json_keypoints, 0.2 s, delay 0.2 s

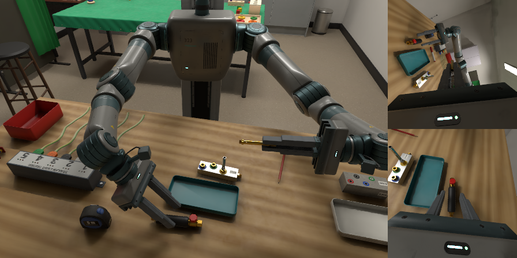R 860 -59 846, 10 60 -79, 98 -17 -1, 47. L 760 178 1015, -15 -99 -8, -17 -5 98, 9. Camera 1223 17 1435, -77 -4 -63, -4 100 0
{"right": {"points": [847.7, -131.0, 941.3, 826.9, -52.9, 846.5, 892.6, -64.5, 846.1]}, "left": {"points": [777.6, 296.6, 1024.3, 757.1, 177.6, 1029.1, 762.0, 179.0, 1001.0]}}

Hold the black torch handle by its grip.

{"right": {"points": [848.5, -126.5, 931.1, 827.9, -48.5, 836.3, 893.6, -60.1, 835.9]}, "left": {"points": [777.6, 296.8, 1024.3, 757.9, 178.0, 1024.9, 761.3, 179.0, 1005.2]}}
